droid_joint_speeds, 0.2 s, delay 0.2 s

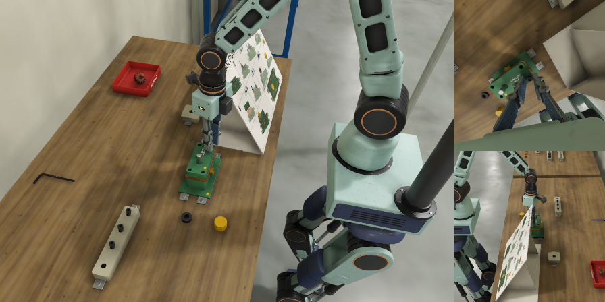R joints 11 19 12 123 -6 38 25, 423 -3 102, 1 0 -100, -34 -94 0, 21. Torso joints 409. Base. Camera 254 703 822, 12 -68 -72, -98 -21 3

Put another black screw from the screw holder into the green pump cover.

[0.03, -0.08, 0.09, -0.09, 0.03, 0.17, -0.31, 0.85, 0.000, 0.000, 0.000, 0.00]
